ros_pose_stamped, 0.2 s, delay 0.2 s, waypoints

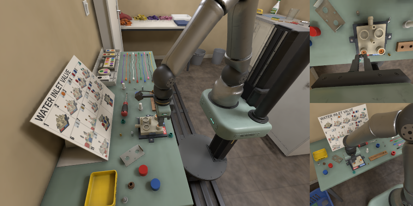R 426 160 907, 0 0 -100, -1 -100 0, 13. Base. Camera 515 555 1379, -11 -73 -67, -99 13 3
pose: {position: {x: 0.4255, y: 0.1602, z: 0.9065}, orientation: {x: -1.000, y: 0.005, z: 0.000, w: 0.001}}
gripper: {position: 0.0127}
base: {forward: 0.0000, left: 0.0000, turn_left: 0.000}

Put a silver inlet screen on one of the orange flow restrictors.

pose: {position: {x: 0.4283, y: 0.1516, z: 0.8925}, orientation: {x: -1.000, y: 0.000, z: 0.000, w: 0.000}}
gripper: {position: 0.0088}
base: {forward: 0.0000, left: -0.0003, turn_left: 0.000}
